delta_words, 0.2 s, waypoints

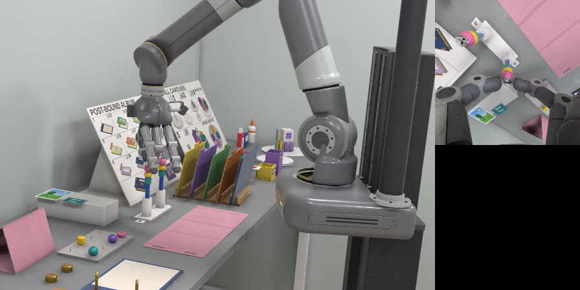R -152 423 1748, 0 100 0, 41 0 -91, 17, tips 0 -22 158, 30 125 157, 0 19 160, -30 125 157. Camera 580, 1 21 98, 100 -7 0

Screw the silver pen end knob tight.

R right 1 near 1 tipaway 0 close 10t500505499i500499501m500495500r500500500
